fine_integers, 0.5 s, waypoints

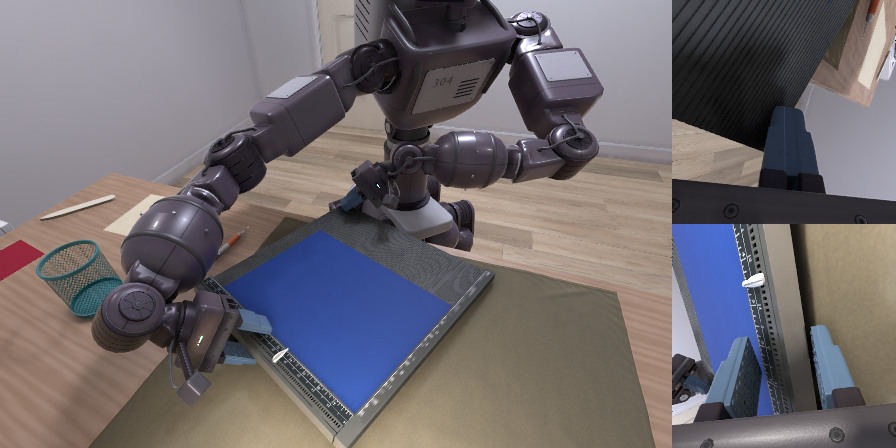R 627 -627 39, 9 76 -64, 31 -63 -71, 41. L 341 -354 21, -15 -81 -56, -33 -50 80, 0. Camera 949 -585 491, -74 24 -63, 36 93 -7
62710,-62671,3852,-22607,-3091,-2678,4095,34096,-35418,2088,21234,-4469,350,0

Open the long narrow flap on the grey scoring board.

62747,-62825,3832,-23139,-3338,-2894,2762,34168,-35505,1370,21366,-4501,422,0
